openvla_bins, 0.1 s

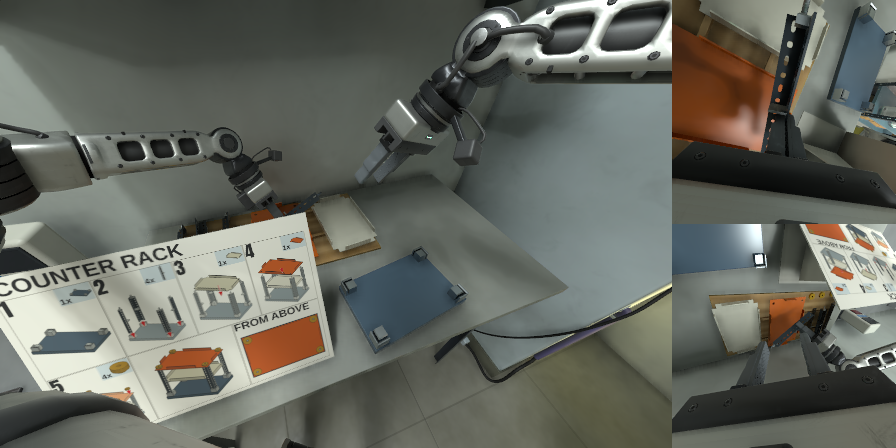R 64 -87 394, -53 53 67, -70 17 -69, 44. L -134 -8 561, 45 71 55, 48 32 -81, 1. Base. Camera 510, 0 -72 -69

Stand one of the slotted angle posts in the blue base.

127 128 135 110 139 156 102 137 127 124 138 150 134 1 128 128 128
